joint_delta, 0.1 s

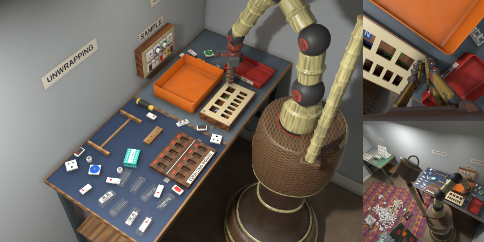R joints 44 10 41 102 1 26 120, 366 -322 64, 0 0 -100, 27 -96 0, 7. Torso joints 257. Base. Camera 249 1228 1474, 16 -64 -75, -97 -24 0

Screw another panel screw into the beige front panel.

R497498500503500499813493 B500500500
